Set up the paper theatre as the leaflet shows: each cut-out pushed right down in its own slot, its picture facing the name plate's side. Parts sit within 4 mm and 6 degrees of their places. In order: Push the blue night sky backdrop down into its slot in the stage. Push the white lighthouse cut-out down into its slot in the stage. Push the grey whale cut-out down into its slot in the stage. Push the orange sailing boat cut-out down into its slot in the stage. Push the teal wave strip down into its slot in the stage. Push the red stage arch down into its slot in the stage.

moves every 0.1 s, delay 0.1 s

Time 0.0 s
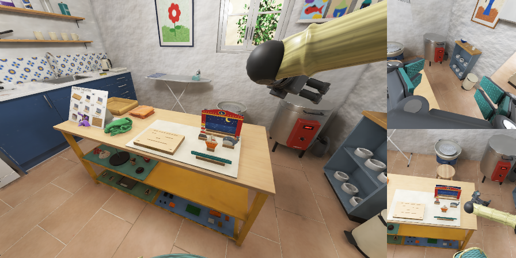C533 R588534356579540547550502414112e613476238

hold
B502500504
B506500516
B512500532
R499501503 B518501546
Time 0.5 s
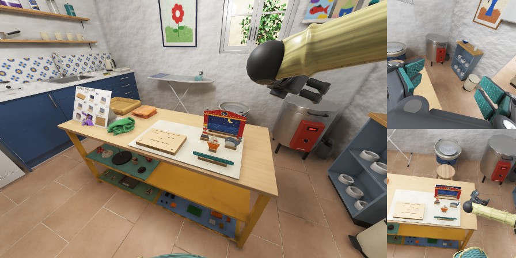C533 R588533356579539547550502414112e613476237

B522501558
R498500502 B525501565
B527502569
R499500501 B527502571
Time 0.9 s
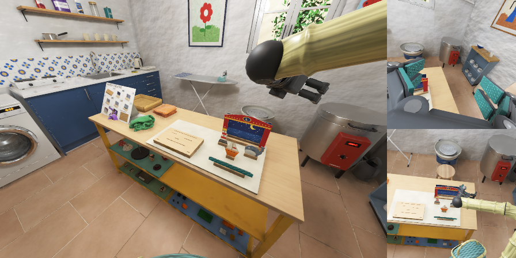C533 R588533356579539547550502414112e613476234

B525502566
B523501558
B519501547
R501499498 B514501535
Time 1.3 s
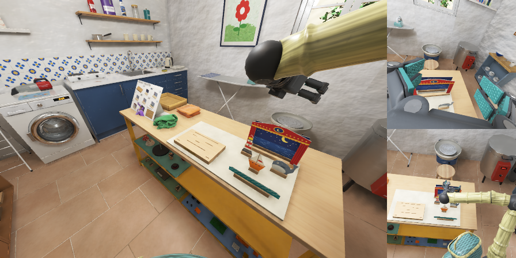C533 R587534356579540547550502413112e612476236

B508500520
hold
R500499497
hold
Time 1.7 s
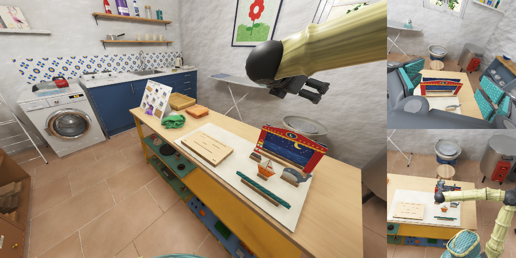C533 R588534356579539547550502413112e613476239

hold
hold
hold
R504503503500498500460
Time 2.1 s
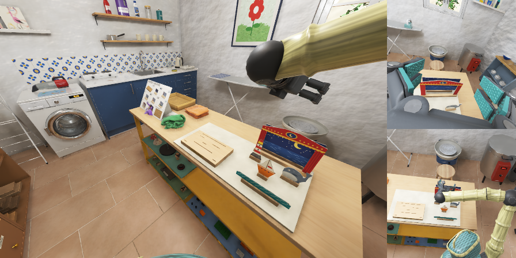C533 R588534356579539547550502414112e613476238

R509508507499495500460
R515513511498491500460
R518517513498487500460
R519518514497484500460
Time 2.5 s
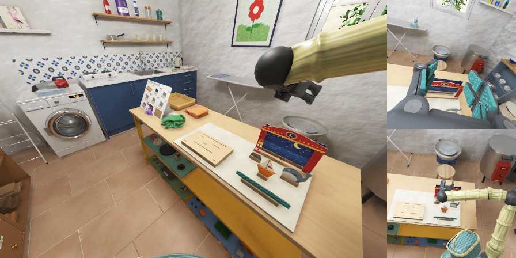C533 R592538359574540554558501419065e618479237

R518518514497482500465
R517517513497482501500
R515516512497481500500
R514516511497481500500
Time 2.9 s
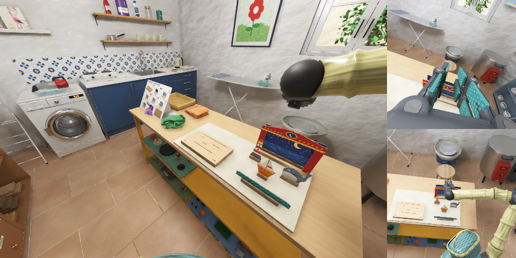C533 R601546366556544570579497439022e635490230

R513515511497481500500
R513514511497481500500
R513514510497481500500
R512514510496481501500
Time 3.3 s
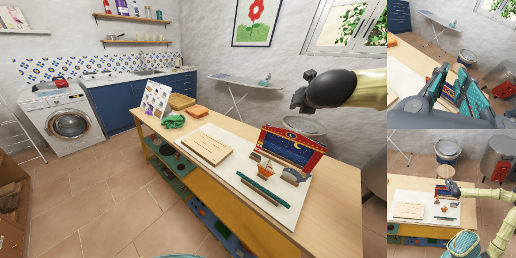C533 R605552370538547580591495460022e644497225

R512513510496481501500
R512513510497481501500
R512513509497481500500
R512514509496481500500
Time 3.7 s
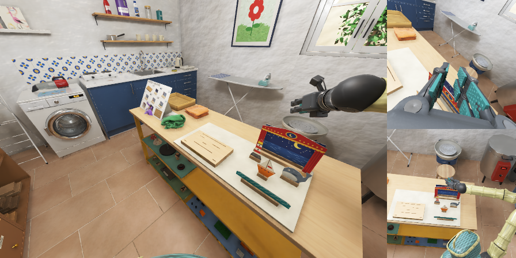C533 R611557374515552584599494486022e652506220

R511513509497481501500
R512513509497481501500
R512514509497482500500e520534503
R512514510497482500500e524546507
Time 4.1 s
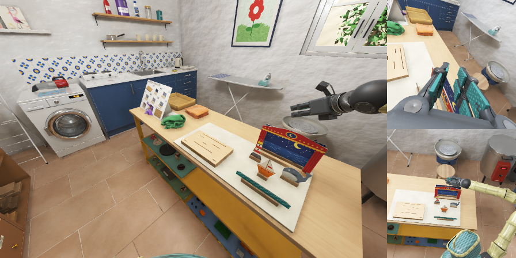C533 R616563378492556582599494514022e657513218

R513516510497481501500
R512517509497481501500
R511518508497481501500
R510521508497481501500
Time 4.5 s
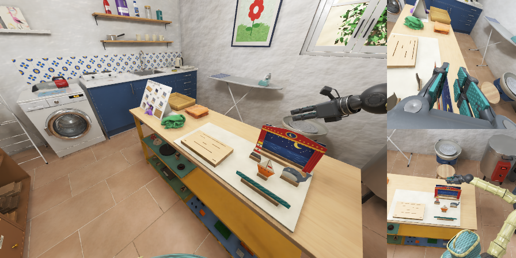C533 R621570382470560574591496540022e667533222

R510524508497482500500
R509526507498484500500e506542521
R506525506498486500500
R504522504498489500500
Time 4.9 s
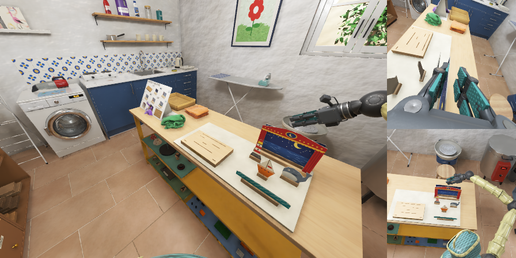C533 R626582385451563560577499564022e671556232

R501515502499493500500
R500509500500497500500
R500505500500499500500
R500502500
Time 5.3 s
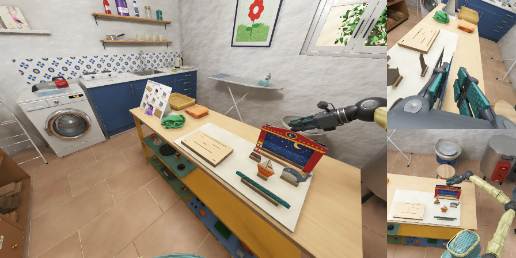C533 R627586386447563556572499569022e671560235

hold
R499500500
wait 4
R499499501
hold
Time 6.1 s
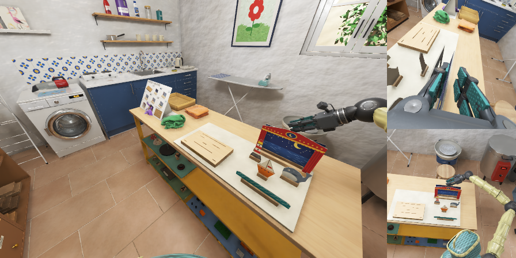C533 R627587386447563556572499569022e671560235

hold
hold
R498503500
R497508500
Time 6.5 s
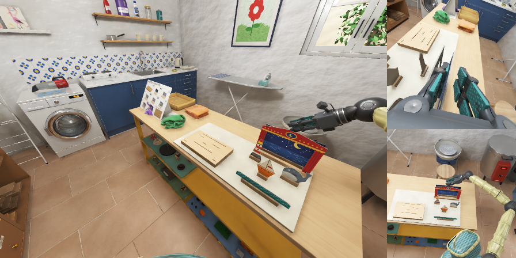C533 R626587386447563556572499569022e671560235

R498514500
R499517500
R499518500
R499516500
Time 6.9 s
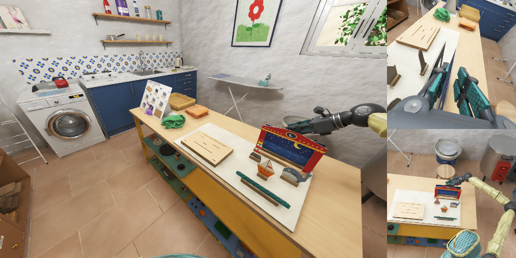C533 R626594386447563556572500569022e672564235

R499511500
R500507500
R500504500
hold
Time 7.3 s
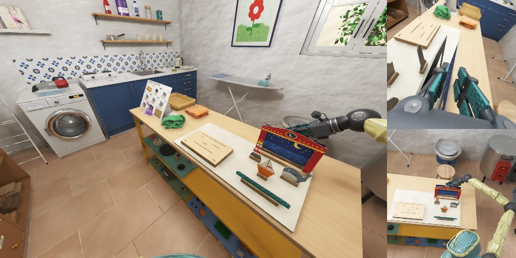C533 R626597386447563556572499569022e672565235

hold
R499499500
R499499500500500500478
hold
hold
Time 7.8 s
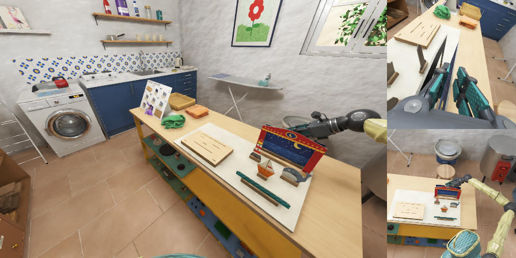C533 R626597386447563556572499569010e672565235

hold
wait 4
R499495500
R499490500
R499486501
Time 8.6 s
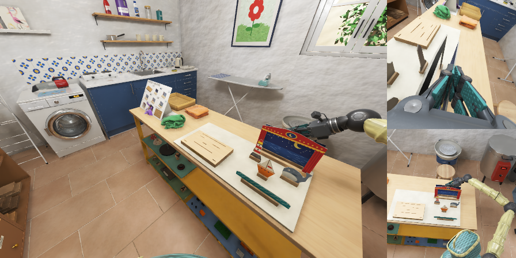C533 R626597386447563556572500569002e672565235

R498486503
R493487508
R487489515
R480490522
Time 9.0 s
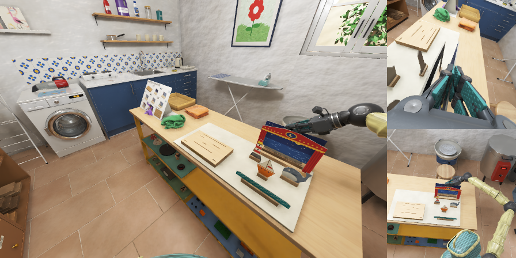C533 R624591388447563556572500569002e671562237

R473490528
R469490533
R466489537
R464490539
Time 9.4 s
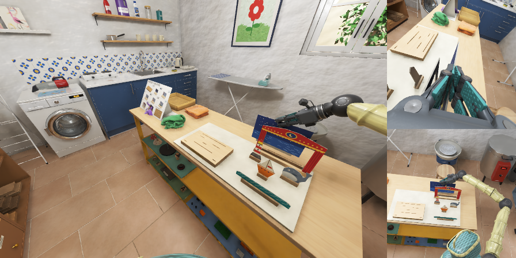C533 R614587399446563556572500570002e665559249

R462490539
R461491537e474489538
R461492536e473490536
R459494534e472492536
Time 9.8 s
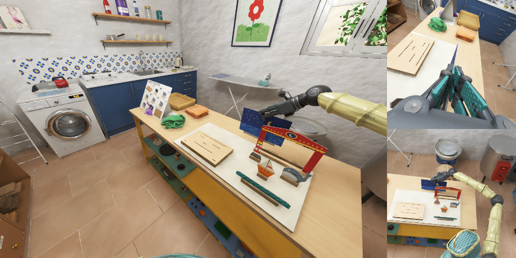C533 R598583416446563555572500570002e655555267

R457496532e471493534
R455499527
R453502520
R451504511
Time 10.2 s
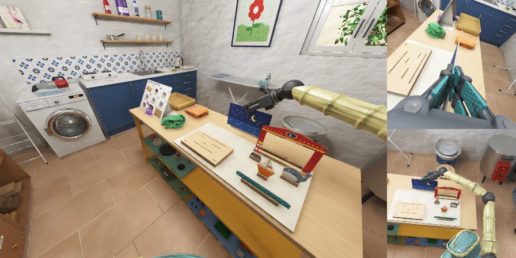C533 R577582431446564556572500570002e640552285

R449506503
R449507496
R448508490e487483506
R452509487
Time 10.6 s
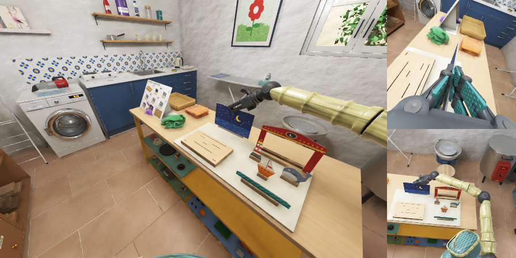C533 R558584432447563556572499569002e635549289

R456507486
R463508487
R472507489
R481506490
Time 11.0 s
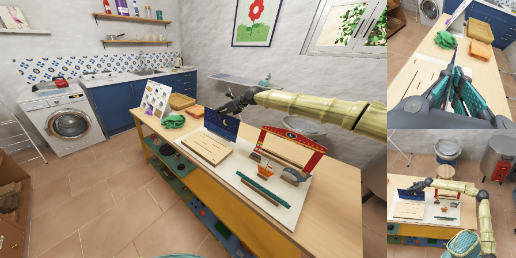C533 R539588427447563556572499569002e629542291

R488504493
R493504495
R496503497
hold
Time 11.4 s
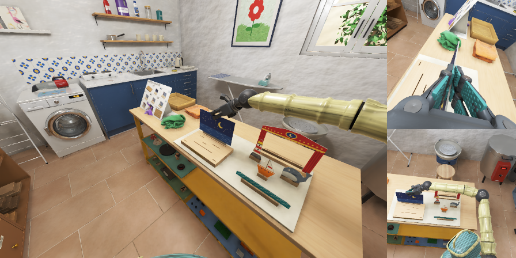C533 R533591423447563556572500569002e628539291

hold
hold
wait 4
R500501499
R500502499
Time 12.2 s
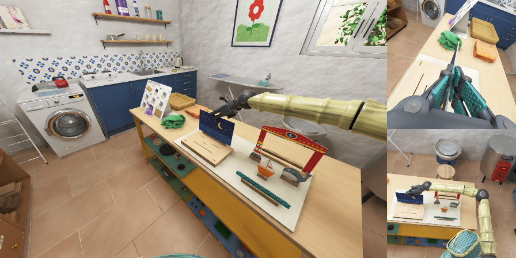C533 R532591423447563556572500569002e628539291

R500503499
R500504500
R500505500
R500505500
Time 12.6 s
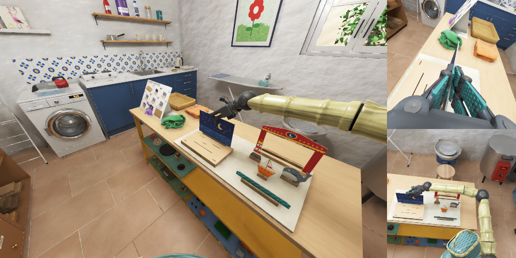C533 R532593423447563556572500569002e628540291

hold
R500501499
hold
hold
R499502500
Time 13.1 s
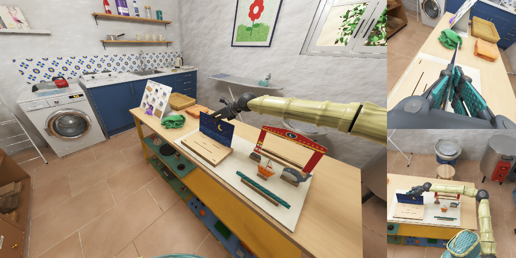C533 R533594423447563556572500569002e629541291

R499505500
R500506500
R500505500
hold
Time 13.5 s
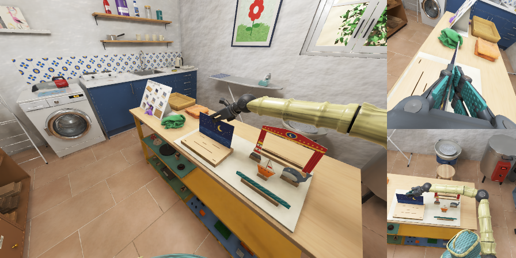C533 R532596423447563556572499569002e629542291

hold
R500501500500500500514
R500500500500500500503
hold
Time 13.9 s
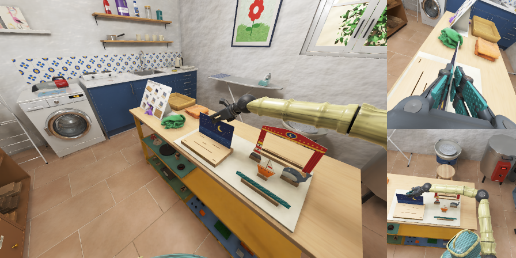C533 R532596423447563556572499569014e629542291

hold
hold
hold
hold
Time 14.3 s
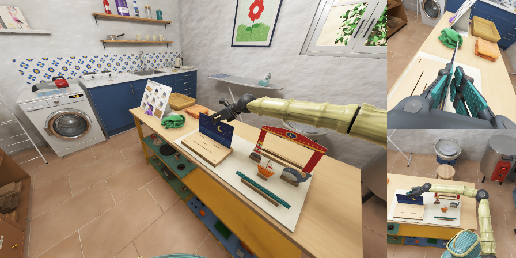C533 R532596423447563556572499569008e629542291

hold
hold
R500497500
R500492500
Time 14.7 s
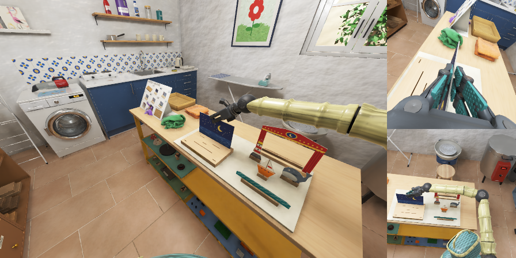C533 R532596423447563556572499569008e629541291

R500487500
R499483500
R499482500e497488497
R499483500e497489498
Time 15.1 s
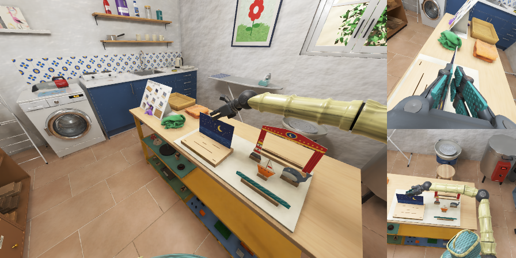C533 R532590423447563556572499569008e628540291

R499487499e499494498
R500492500
R501496500
hold
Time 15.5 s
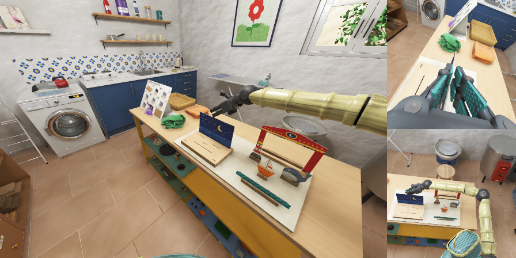C533 R532585423447563556572499569008e628536290

hold
hold
hold
R501494499499500500514
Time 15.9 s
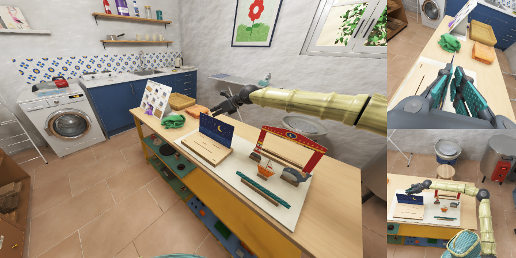C533 R533585423447563556572499569008e628536290

R503488497499500499500
R509485492499500498500
R517484486498500498500
R527486479496500497500
